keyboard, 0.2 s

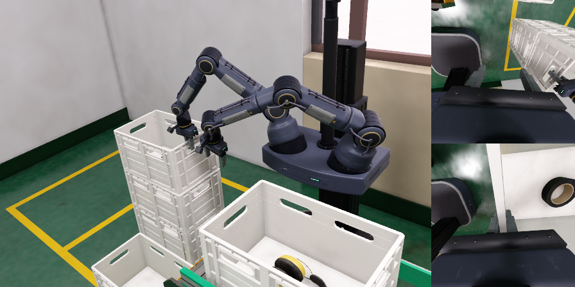R -223 958 1744, 8 100 5, -74 3 67, 12. L -89 865 1449, -1 94 34, -72 -24 65, 77. Camera 1681, -5 48 88, 99 10 0

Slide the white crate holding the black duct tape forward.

R> d20 r5 s19 k1 l1 x12
